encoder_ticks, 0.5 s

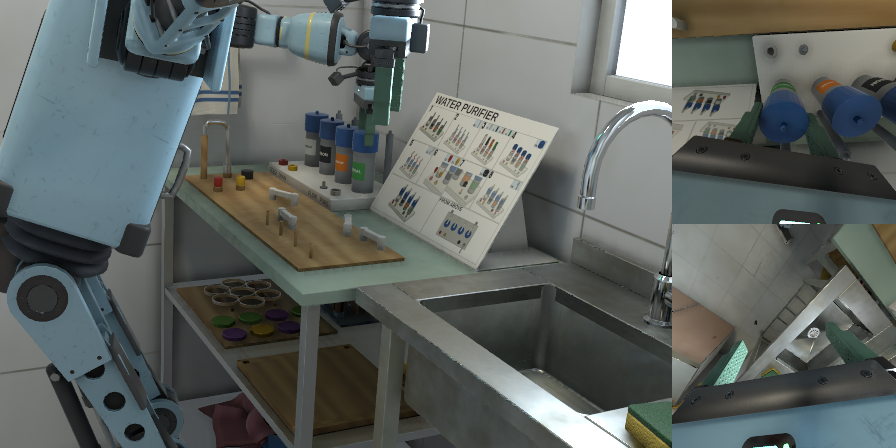R joints 10 110 27 126 -64 91 -112, 333 -371 353, 0 0 -100, 42 91 0, 110. L joints 98 56 -82 79 -96 87 -161, 543 422 154, -1 1 -100, 7 100 1, 58. Torso joints 463. Base. Camera -36 -1508 543, 25 93 -28, 97 -24 6
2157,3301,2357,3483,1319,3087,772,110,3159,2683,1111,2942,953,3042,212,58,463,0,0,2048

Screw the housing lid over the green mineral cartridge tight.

2158,3301,2356,3483,1319,3087,772,110,3155,2682,1113,2938,956,3038,236,77,463,0,0,2048
